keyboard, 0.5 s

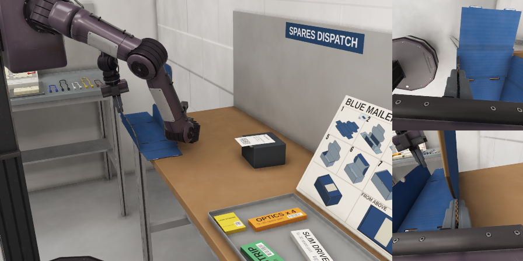R -112 544 1559, -35 23 91, 94 6 34, 3. L -344 532 1774, 14 99 5, 95 -15 27, 2. Base. Camera 1447, -1 34 94, 100 3 0

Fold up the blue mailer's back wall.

R> x3 L> d31 r4 s2 i5 e41 j2 x2
